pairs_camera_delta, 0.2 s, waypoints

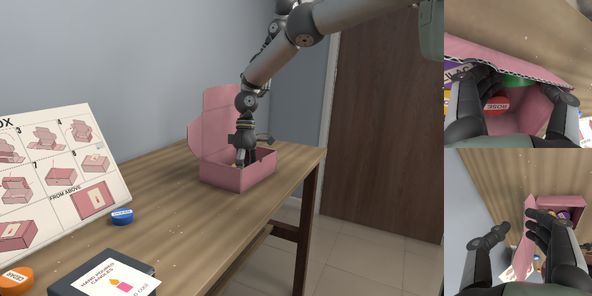R 100 -205 1171, -40 82 40, 71 56 -44, 25, tips 0 -22 145, 23 21 146, 0 21 146, -23 21 146. L 66 89 1010, -5 100 1, -27 -1 -96, 61, tips 0 40 145, 23 -39 146, 0 -38 146, -23 -39 146. Base. Camera 423, 2 -95 -30

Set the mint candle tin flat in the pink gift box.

R: position x=+0 y=+0 z=+0 rotation rx=+0.1 ry=+0.0 rz=+0.0 grip=+1 thumb thumb_x=+0 thumb_y=+0 thumb_z=+0 index index_x=+0 index_y=+0 index_z=+0 middle middle_x=+0 middle_y=+0 middle_z=+0 ring ring_x=+0 ring_y=+0 ring_z=+0 | L: position x=+1 y=+0 z=-2 grip=+1 thumb thumb_x=+0 thumb_y=+0 thumb_z=+0 index index_x=+0 index_y=-1 index_z=+0 middle middle_x=+0 middle_y=+0 middle_z=+0 ring ring_x=+0 ring_y=+0 ring_z=+0 | base forward=+0 left=+0 turn_left=+0.0
